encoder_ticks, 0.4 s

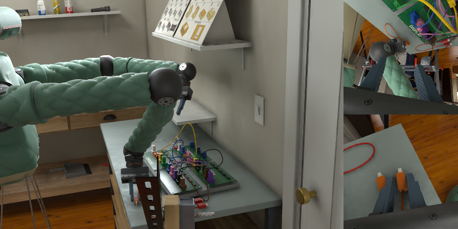R joints 99 22 -137 121 92 -96 18, 517 -206 22, -17 -75 -64, -98 22 0, 21. L joints 90 34 -90 90 -48 86 93, 759 36 276, -51 -44 -74, 64 -77 1, 49. Torso joints 773. Base. Camera 261 -1561 745, 28 92 -28, 95 -31 -5
3178,2294,492,3420,3089,957,2256,21,3067,2439,1026,3069,1497,3022,3109,49,773,0,0,2048

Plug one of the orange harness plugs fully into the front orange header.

3170,2298,494,3418,3082,954,2257,21,3066,2440,1026,3070,1497,3021,3108,49,774,0,0,2048
